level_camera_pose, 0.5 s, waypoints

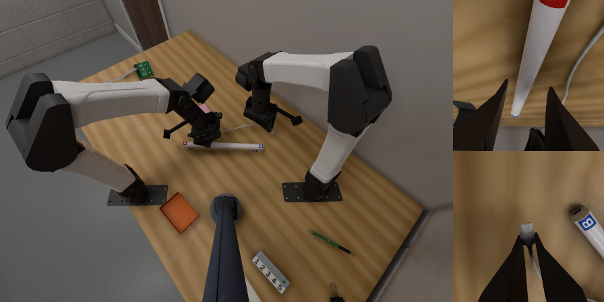R 164 565 385, 12 99 -5, -54 3 -84, 15. L -68 570 338, 50 87 -4, 5 2 100, 45. Camera 625, 0 89 46, 100 0 0
R541641346512599495446503416015 L483642334550587496505502600045

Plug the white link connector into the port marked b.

R541641344504600496402503481005
